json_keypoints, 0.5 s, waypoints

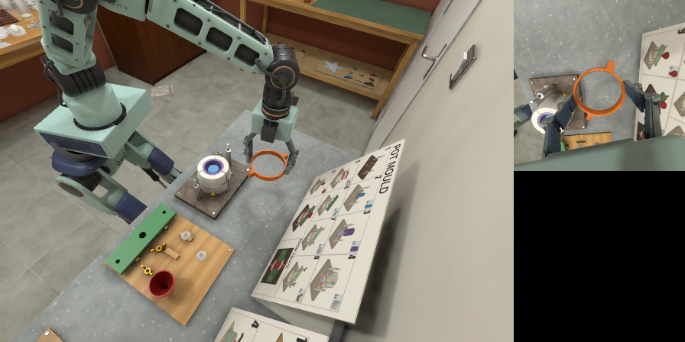R 579 -58 966, 1 -1 -100, 99 -14 1, 103. Base. Camera 602 -495 1482, -8 61 -79, 98 20 6
{"arm": {"points": [577.3, -56.8, 1085.5, 518.2, -49.3, 964.6, 639.6, -67.0, 966.4]}, "base": [0.0, 0.0, 0.000]}

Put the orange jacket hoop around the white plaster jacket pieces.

{"arm": {"points": [474.5, -79.2, 1118.6, 436.8, -34.5, 998.6, 511.1, -125.0, 998.7]}, "base": [0.1, 0.1, 0.000]}
